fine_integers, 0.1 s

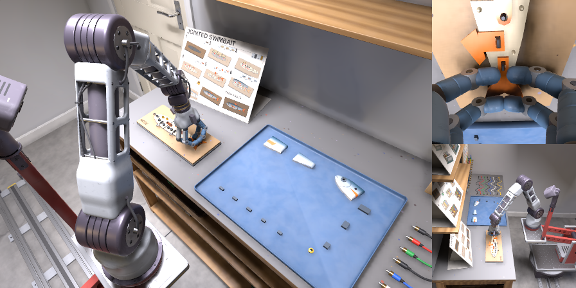R 726 180 30, 0 -23 -97, 100 -1 0, 5, tips 18 -11 130, 18 11 130, -18 6 129, -18 -6 130. Base. Camera 290 -466 806, 44 54 -72, 70 -71 -9
72593,18009,2993,21048,20904,-2459,549,1840,-1066,12989,1842,1083,13035,-1842,553,12941,-1842,-624,12954,0,0,0

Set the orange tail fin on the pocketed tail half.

72598,18012,3008,21051,20901,-2458,0,1840,-766,12789,1842,683,12835,-1842,153,12741,-1842,-224,12754,1,4,-1
